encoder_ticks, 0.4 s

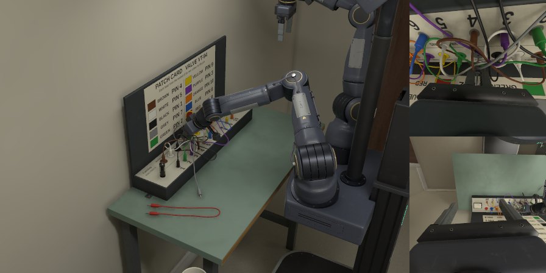R joints -41 8 -40 66 -16 108 -9, 393 -309 463, -1 0 -100, -10 100 0, 100. L joints -58 89 -84 93 -71 -47 118, 635 64 106, 63 -12 -77, 18 98 0, 10. Torso joints 517. Base. Camera -248 1397 1110, 43 -73 -53, -86 -51 0
1586,2137,1596,2800,1869,3276,1942,100,1389,3059,1097,3111,1237,1514,3395,10,517,0,0,2048

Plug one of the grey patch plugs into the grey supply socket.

1587,2137,1596,2800,1869,3276,1942,100,1390,3065,1102,3114,1256,1522,3381,0,517,0,0,2048
